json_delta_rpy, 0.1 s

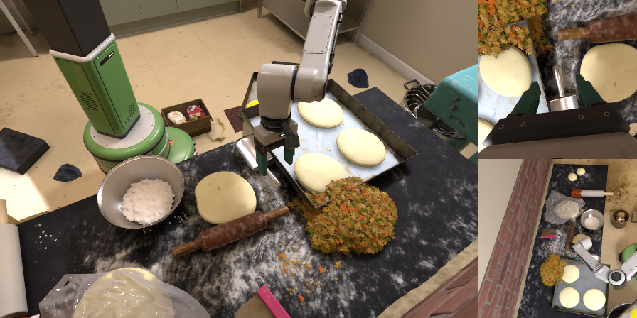R 716 -323 89, 19 -19 -96, -72 -70 0, 70. Camera 714 -743 653, -14 58 -80, 96 28 4

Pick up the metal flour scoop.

{"arm": {"position": {"x": 0.4, "y": 0.0, "z": -2.5}, "grip": 0.35}}
